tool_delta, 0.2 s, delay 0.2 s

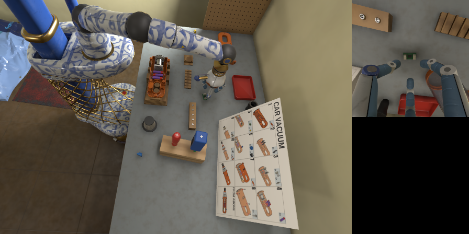R 237 750 519, 1 100 0, 36 -1 93, 48, tips 0 -32 147, 28 16 147, -28 16 147. Base. Camera 1582, 8 90 44, 100 -8 0

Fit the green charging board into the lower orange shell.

R500499509501500500499i499500500m500500500 B500500500
